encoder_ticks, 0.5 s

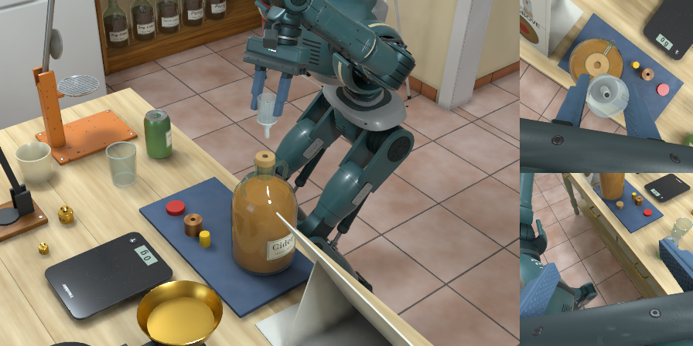R joints 114 40 -33 110 -58 92 18, 255 -86 462, 28 77 -57, 96 -24 14, 110. L joints 133 54 -95 61 -98 111 34, 492 495 362, 31 22 -92, 54 -84 -1, 37. Torso joints 274. Base. Camera 1032 1488 1054, -38 -71 -60, -89 46 1
3349,2506,1677,3302,1387,3090,2249,110,3567,2662,968,2747,935,3316,2431,37,274,0,0,2048

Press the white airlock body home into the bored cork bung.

3349,2506,1677,3302,1388,3090,2249,110,3544,2647,962,2667,917,3279,2369,0,274,0,0,2048
